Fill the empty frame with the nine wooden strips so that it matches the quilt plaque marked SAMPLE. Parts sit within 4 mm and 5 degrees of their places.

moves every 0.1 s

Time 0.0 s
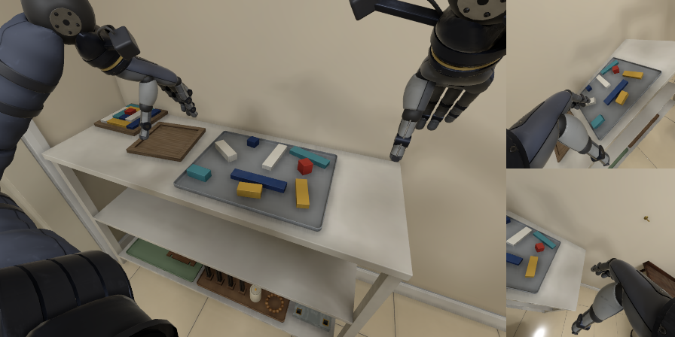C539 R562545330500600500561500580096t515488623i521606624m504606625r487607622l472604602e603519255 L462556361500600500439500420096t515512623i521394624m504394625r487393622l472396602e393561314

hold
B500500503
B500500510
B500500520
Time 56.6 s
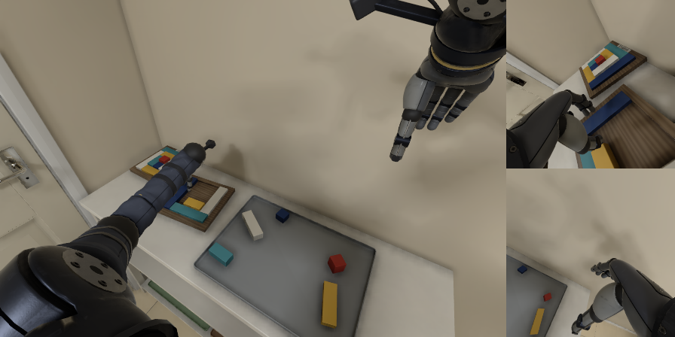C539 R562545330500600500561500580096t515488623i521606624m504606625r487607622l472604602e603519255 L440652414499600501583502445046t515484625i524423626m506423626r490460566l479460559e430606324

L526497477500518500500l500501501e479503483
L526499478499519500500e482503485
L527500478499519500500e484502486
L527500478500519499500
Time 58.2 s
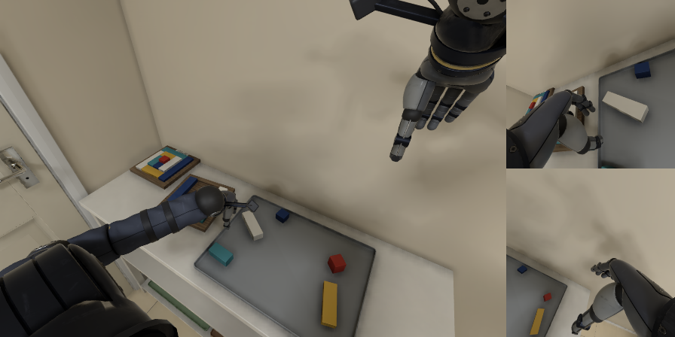C539 R562545330500600500561500580096t515488623i521606624m504606625r487607622l472604602e603519255 L487651374500600502484502401046t515484625i524423626m506423626r490460566l479461560e411604309

L526500478500519500500
L526500478499519500500
L527500478499518499500
L527499478500518499500
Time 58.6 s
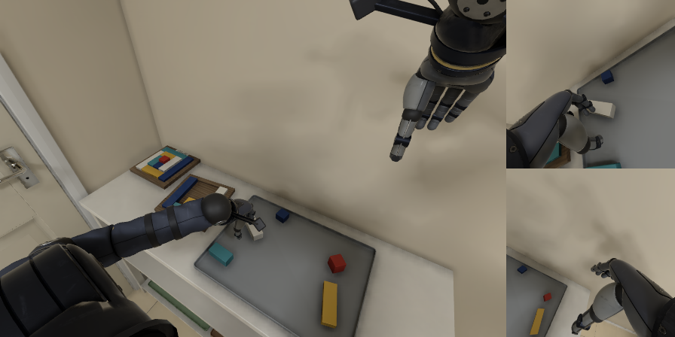C539 R562545330500600500561500580096t515488623i521606624m504606625r487607622l472604602e603519255 L498651365501600501456502410046t515484625i524423626m506423626r490460566l479461560e412604311

L526500478500519500500
L526500478500519500500
L527499478500519499500
L526500478500519499500
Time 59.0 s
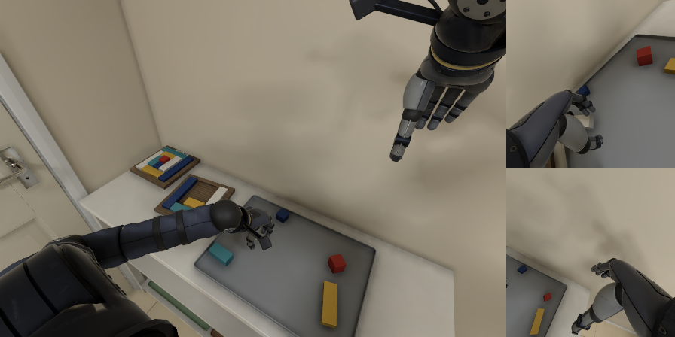C539 R562545330500600500561500580096t515488623i521606624m504606625r487607622l472604602e603519255 L510651355501600502432502427046t515484625i524423626m506423626r490460566l479461560e415605313

L526500478500518500500
L526500478499518500500
L527500478499519500500
L527500478500519500500
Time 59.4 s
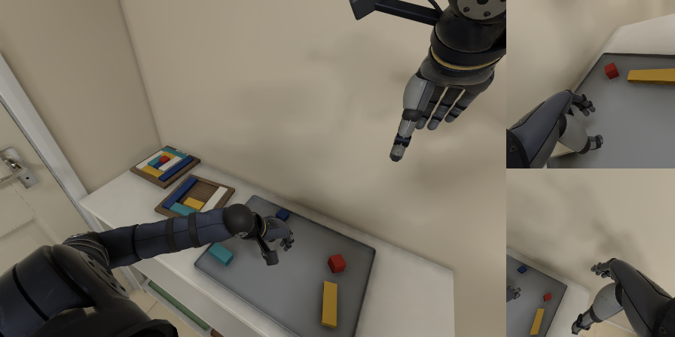C539 R562545330500600500561500580096t515488623i521606624m504606625r487607622l472604602e603519255 L522651345501600501414501449046t515484625i524423626m506423626r490460566l479461560e421607317

L526499478500519499500
L526499478499519499500
L526500478500518500500
L526500478500518500500
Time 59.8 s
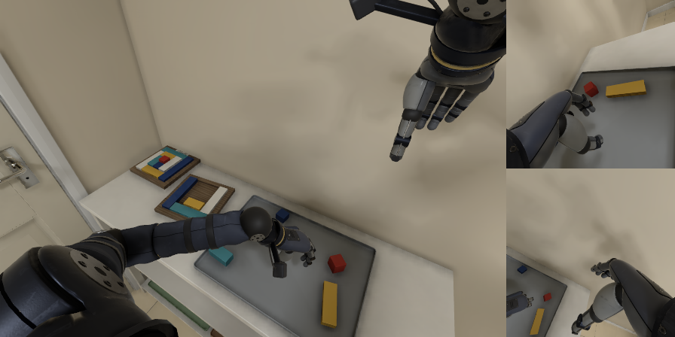C539 R562545330500600500561500580096t515488623i521606624m504606625r487607622l472604602e603519255 L533651335501600501403502475046t515484625i524423626m506423626r490460566l479461560e430610320

L526500477499519500500
L526500478500519500500
L527501478500518499500
L526504478500518499500
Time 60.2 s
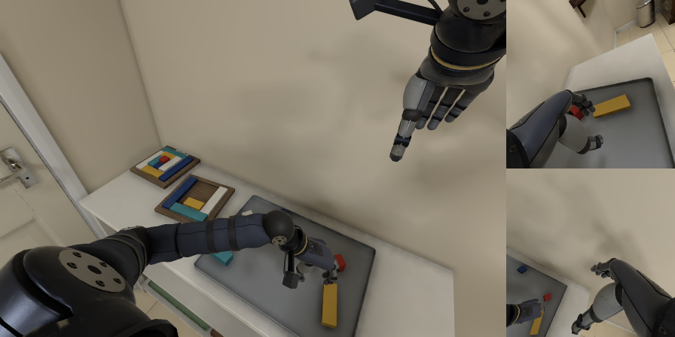C539 R562545330500600500561500580096t515488623i521606624m504606625r487607622l472604602e603519255 L545651325502600500400502504046t515484625i524423626m506423626r490460566l479461560e441612323

L525508479500518500500
L522513482500517500500
L514516489499511500500
L505515495
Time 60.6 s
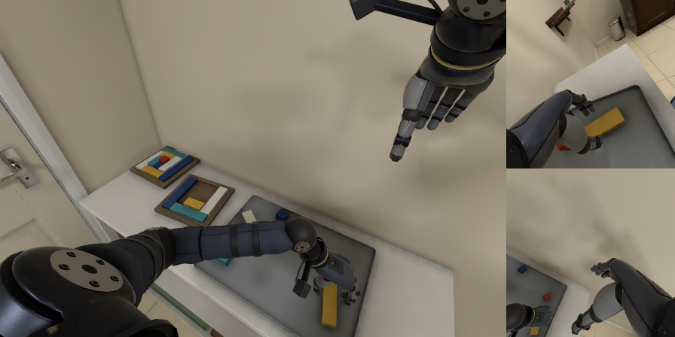C539 R562545330500600500561500580096t515488623i521606624m504606625r487607622l472604602e603519255 L554657318501600500404501527046t515484625i524423626m506423626r490460566l479461560e452614324

L501509498500501499500
hold
hold
hold
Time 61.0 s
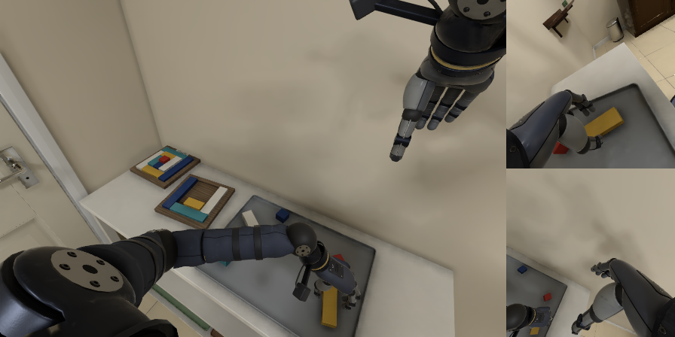C539 R562545330500600500561500580096t515488623i521606624m504606625r487607622l472604602e603519255 L555659317502600500404502528046t515484625i524423626m506423626r490460566l479461560e452615324

L500506500
L499512500
L499513500
L500510500t500495500i499506500m500505500
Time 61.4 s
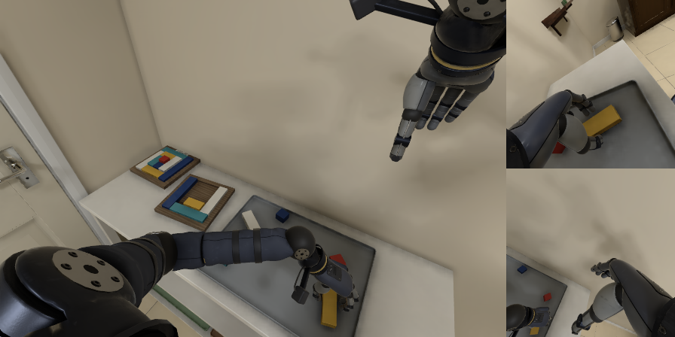C539 R562545330500600500561500580096t515488623i521606624m504606625r487607622l472604602e603519255 L554663317502600499404502528046t515484625i524423626m506423626r490460566l479461560e452616322

L500506500t500488500i499513500m500512500
L500503500t500488500i500509500m500512500
Lt500495499i500503499m500502499l500500499
Lt501491497i499503498m500501498r500499498l501499498
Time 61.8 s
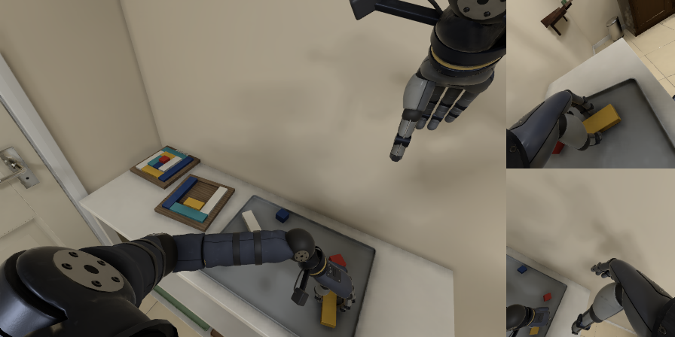C539 R562545330500600500561500580096t515488623i521606624m504606625r487607622l472604602e603519255 L554664317502600500404502528032t515478625i524431626m506431626r490460566l479461560e452616322

Lt501488497i499505498m500503498r500500497l501500497
Lr500500497l501500497
Li500507499m500505499r500500497
Lr500500497l501500498
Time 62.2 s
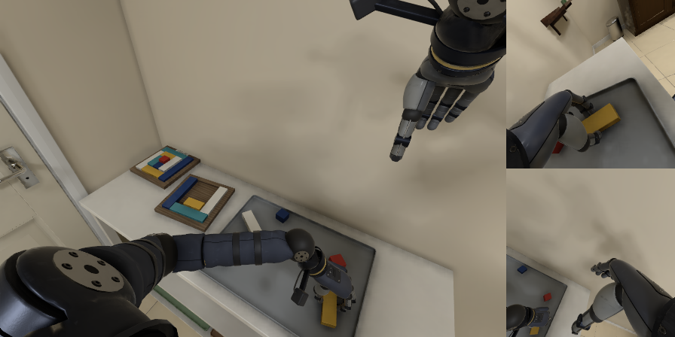C539 R562545330500600500561500580096t515488623i521606624m504606625r487607622l472604602e603519255 L554665317502600500404502528031t515476624i524430625m506430625r490460562l479461556e452616322

Lr500500497l500500498
hold
L500499500r500499497l500500498
L500490500
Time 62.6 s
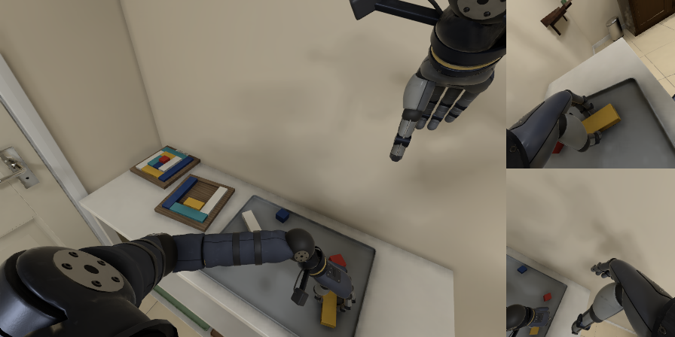C539 R562545330500600500561500580096t515488623i521606624m504606625r487607622l472604602e603519255 L554664317502600499404502528031t515476624i524431626m506430625r490459559l479461553e452616322

L498478502
L491470510500496500500r500499498l500499499
L483468520500492500500
L474477529500489500500
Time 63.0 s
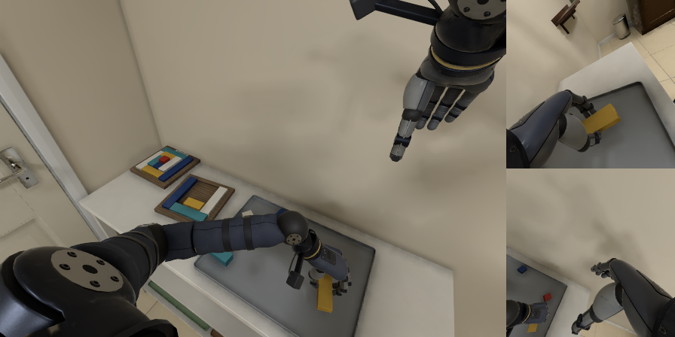C539 R562545330500600500561500580096t515488623i521606624m504606625r487607622l472604602e603519255 L549652324502600500402502520031t515476624i524431626m506430625r490458557l479460552e447612325

L467488536500486501500m500505498r499499499l500499499
L464496539499485501500
L464499540500485500500
L465500540500485500500
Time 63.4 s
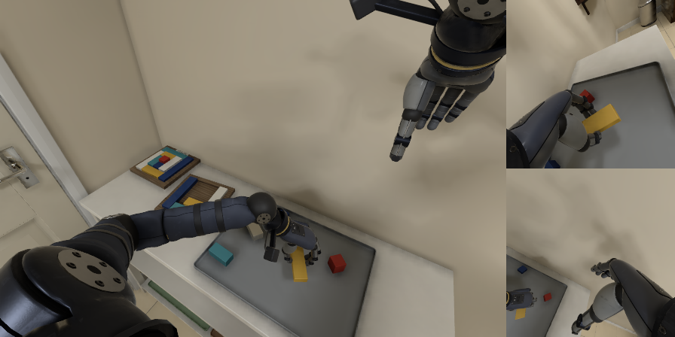C539 R562545330500600500561500580096t515488623i521606624m504606625r487607622l472604602e603519255 L533650341502600500400502497031t515477624i524431626m506430625r490458556l478459551e433605326

L465500540500485500500
L464500540500485500500
L464500540500485500500
L464500540501485500500
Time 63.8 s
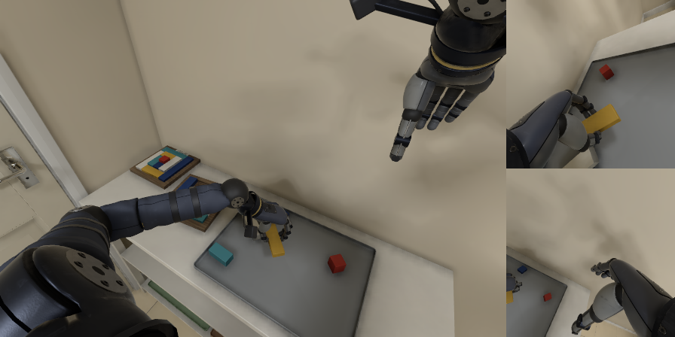C539 R562545330500600500561500580096t515488623i521606624m504606625r487607622l472604602e603519255 L518650359502600500403502474031t515477624i524431626m506430625r490458556l478459551e420597325

L464500539500485501500
L465500539500485501500
L465500540500485500500
L464500540501486500500
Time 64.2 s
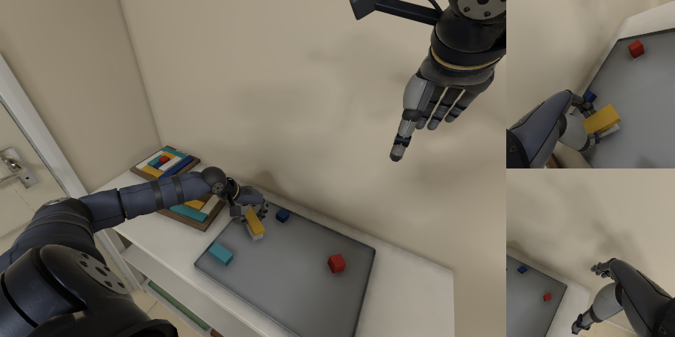C539 R562545330500600500561500580096t515488623i521606624m504606625r487607622l472604602e603519255 L502650377502600500412502453031t515477624i524431626m506430625r490458556l478459551e413591324

L464499540501485500500
L464500540500485500500
L465500540500485500500
L465499540501485501500
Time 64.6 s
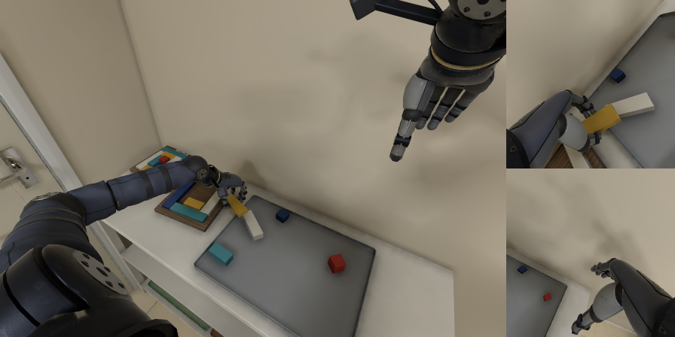C539 R562545330500600500561500580096t515488623i521606624m504606625r487607622l472604602e603519255 L486650394502600501425502434031t515477624i524431626m506430625r490458556l478459551e411587324

L464499540500485501500t502489498r500499500l500499500
L464500539500485500500
L465500539501485500500
L465500540501485501500
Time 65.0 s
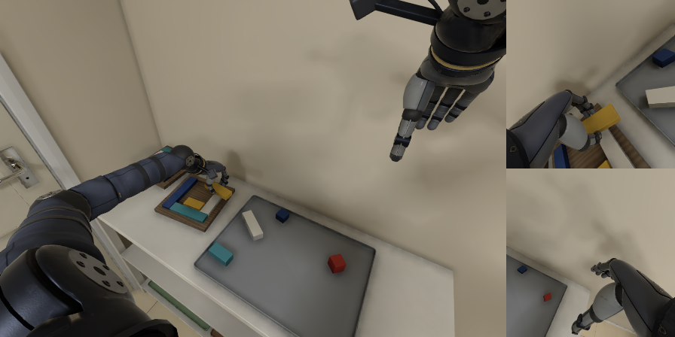C539 R562545330500600500561500580096t515488623i521606624m504606625r487607622l472604602e603519255 L470650412502600501442502419031t516477624i524431626m506430625r490457556l478458551e413587326

L466501539500486501500
L469504535500487501500
L474507530501489501500
L484510519501494500500
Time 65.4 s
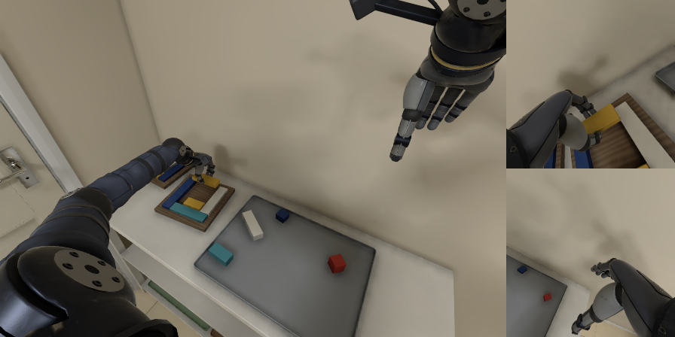C539 R562545330500600500561500580096t515488623i521606624m504606625r487607622l472604602e603519255 L457652427501600501457501410031t516477624i524431626m506430625r490457556l478458551e420590330

L493511508501498500500
L498507502
L500503500
hold
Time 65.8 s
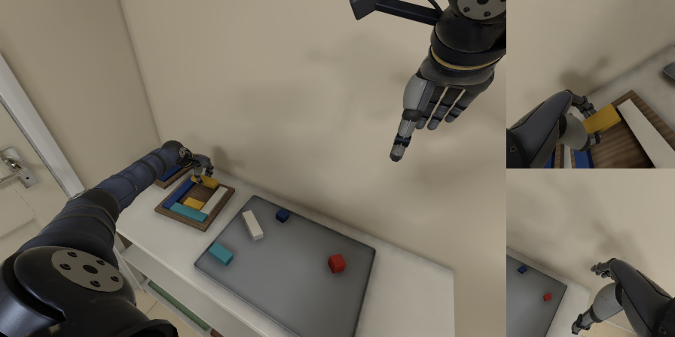C539 R562545330500600500561500580096t515488623i521606624m504606625r487607622l472604602e603519255 L456655428501600502458502409031t516477624i524431626m506430625r490457556l478458551e423591331

hold
hold
L501500500
L502502500
L502506500
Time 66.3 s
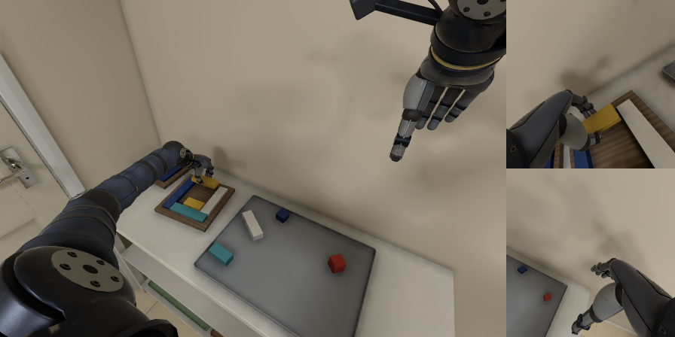C539 R562545330500600500561500580096t515488623i521606624m504606625r487607622l472604602e603519255 L457656428501600502458502409031t516477624i524431626m506430625r490457556l478458551e424592331

L501510499
L500511500
L500511500
L500509500
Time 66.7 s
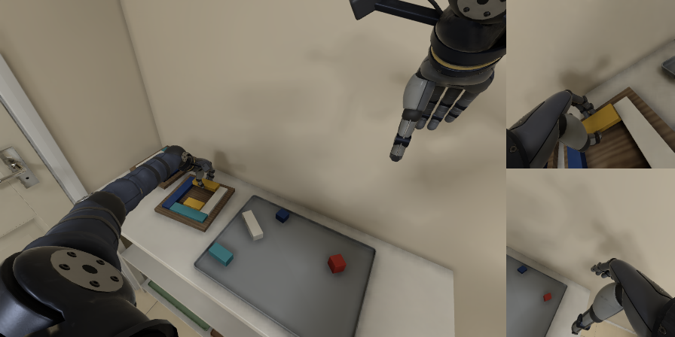C539 R562545330500600500561500580096t515488623i521606624m504606625r487607622l472604602e603519255 L457660428501600502458502409031t516477624i524431626m506430625r490457556l478458551e426594331

L500507500
L500504500
hold
hold
Lt501488497m500504499
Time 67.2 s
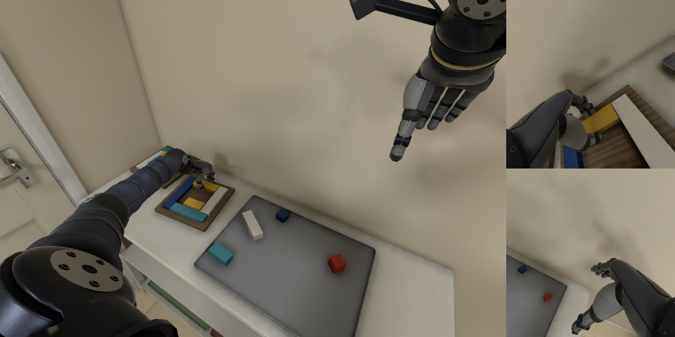C539 R562545330500600500561500580096t515488623i521606624m504606625r487607622l472604602e603519255 L457662428501600502458502409031t516477624i524431626m506430625r490457556l478458551e427595331

L501500501t500491498i499505499m500503499
L501500502t500497500i500502500m500501500
L501501502t500501500i500499500m500499500
Lt500502500i500498500m500498500
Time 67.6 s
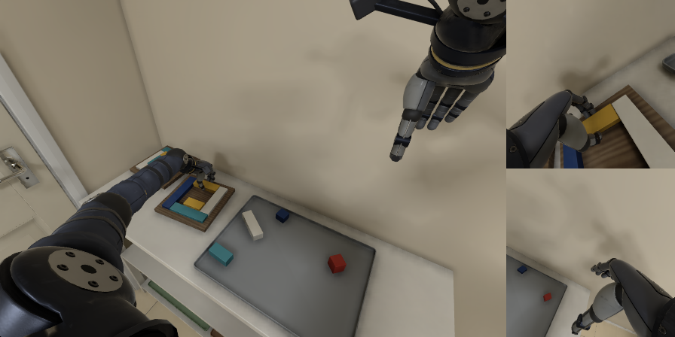C539 R562545330500600500561500580096t515488623i521606624m504606625r487607622l472604602e603519255 L457663429501600502458502409033t516478625i524430626m507430625r490457556l478458551e428595332

Lt500503500i500496500m500496500
Lt500503500i500496500m500496500
Li500497500
Lt500503500i500496500m500498500r500501502l500501501
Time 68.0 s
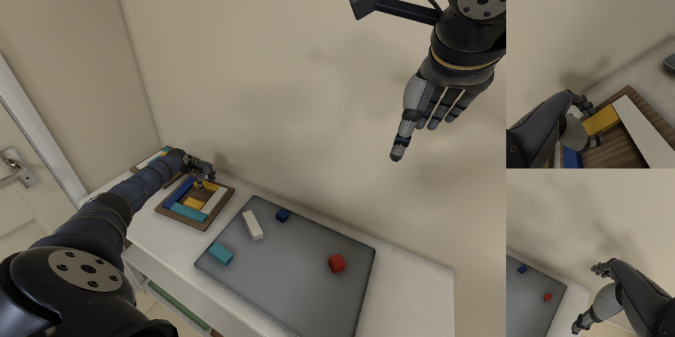C539 R562545330500600500561500580096t515488623i521606624m504606625r487607622l472604602e603519255 L457663429501600502458502409041t516481625i524426626m507426625r490457556l478458551e429595332

L500498499t500503500i500495500m500497500r500503503l501502503
L500496499i500497500r500502506l501502505
L500489500r500501505l501501503
L502481498r500501504
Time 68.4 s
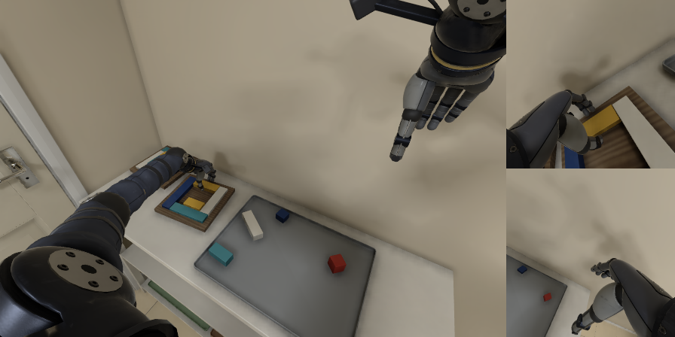C539 R562545330500600500561500580096t515488623i521606624m504606625r487607622l472604602e603519255 L457661429501600502458502409047t515484625i524422626m507423625r490460562l478460556e427594332

L511476488500504500500r500501503l500500502e479487495
L522476476500509500500r500500502l500500503
L530484467499514500500r500500502l500500502
L535492462499517500500r500499502l500500502
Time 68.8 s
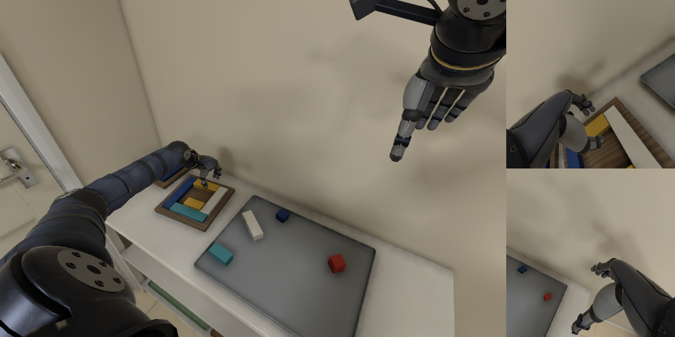C539 R562545330500600500561500580096t515488623i521606624m504606625r487607622l472604602e603519255 L466651420501600502447502415047t516484625i524422626m507423625r490460565l478460558e418589329

L538497461500518500500l501500501
L538500461500518499500
L538501461499518499500l501501501
L537500461499518500500
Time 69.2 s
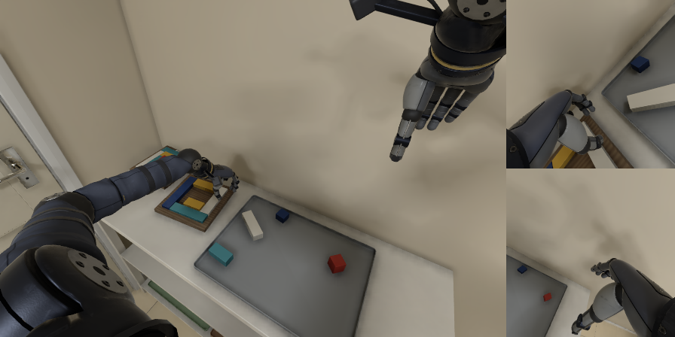C539 R562545330500600500561500580096t515488623i521606624m504606625r487607622l472604602e603519255 L482651402501600502426502432047t516484625i524422626m507423625r490460566l479461559e414589326

L537500460499518500500
L537501461499518500500
L534505465500517499500
L530508470500514499500
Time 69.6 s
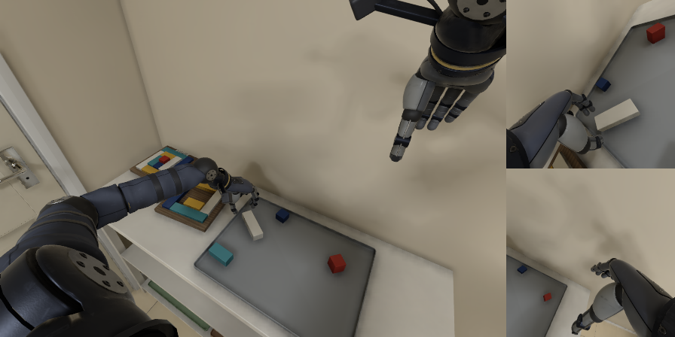C539 R562545330500600500561500580096t515488623i521606624m504606625r487607622l472604602e603519255 L498652386501600501411502454047t516484625i524422626m507423625r490459566l479461560e415591325

L519512480499509500500
L509513491
L503509497t499500500
hold
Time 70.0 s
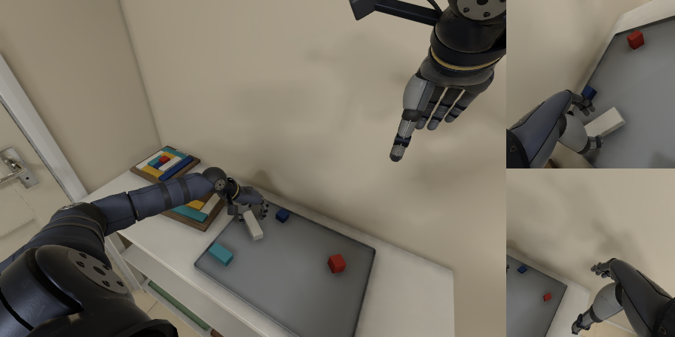C539 R562545330500600500561500580096t515488623i521606624m504606625r487607622l472604602e603519255 L503657380501600500408501462047t515484625i524422626m507423625r490459566l479461560e418595325

L499500500
hold
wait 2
L500506500
L500512500
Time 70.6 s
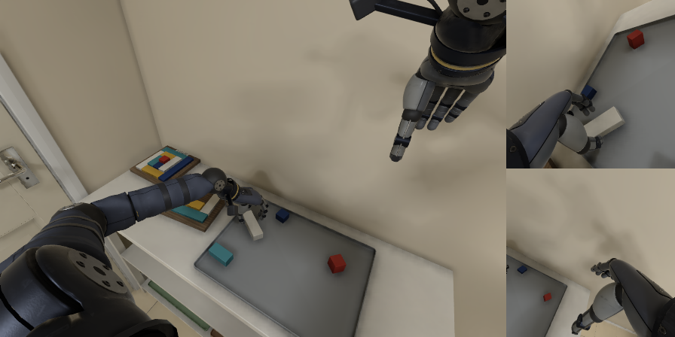C539 R562545330500600500561500580096t515488623i521606624m504606625r487607622l472604602e603519255 L503658380501600500408501462047t515484625i524422626m507423625r490459566l479461560e418595325

L500513500
L500510500t500495500i500505500m500504500
L500507500t500488500i500513500m500512500
Lt500488500i500513500m500512500
